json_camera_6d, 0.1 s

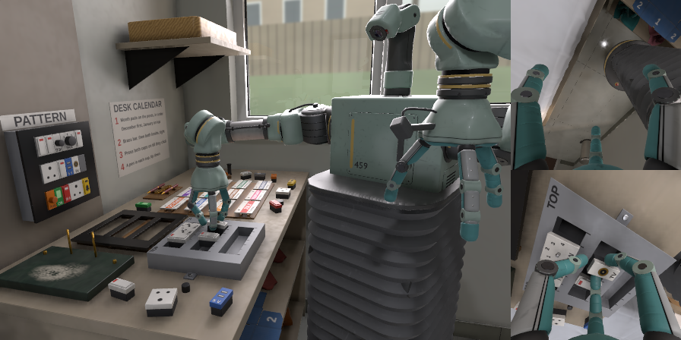R -112 132 851, 3 97 25, 96 4 -26, 30, tips 0 -23 146, 20 12 146, -21 11 146. L 273 50 465, 3 97 25, -71 -15 69, 142, tips 0 82 147, 71 -41 147, -71 -41 147. Base. Camera 398, -3 -97 -24
{"right": {"position": [-0.112, 0.132, 0.851], "rotation": [0.266, -0.246, 0.932, 0.964, 0.042, -0.264], "gripper": 0.030, "thumb": [0.000, -0.023, 0.146], "index": [0.020, 0.012, 0.146], "middle": [-0.021, 0.011, 0.146]}, "left": {"position": [0.273, 0.050, 0.465], "rotation": [-0.702, 0.195, -0.684, -0.711, -0.152, 0.687], "gripper": 0.142, "thumb": [0.000, 0.082, 0.147], "index": [0.071, -0.041, 0.147], "middle": [-0.071, -0.041, 0.147]}, "base": [0.000, 0.000, 0.000]}

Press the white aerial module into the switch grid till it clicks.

{"right": {"position": [-0.112, 0.130, 0.850], "rotation": [0.266, -0.246, 0.932, 0.964, 0.042, -0.264], "gripper": 0.033, "thumb": [0.000, -0.024, 0.146], "index": [0.020, 0.012, 0.146], "middle": [-0.022, 0.012, 0.146]}, "left": {"position": [0.273, 0.051, 0.465], "rotation": [-0.702, 0.195, -0.684, -0.711, -0.151, 0.687], "gripper": 0.142, "thumb": [0.000, 0.082, 0.147], "index": [0.071, -0.041, 0.147], "middle": [-0.071, -0.041, 0.147]}, "base": [0.000, 0.000, 0.000]}
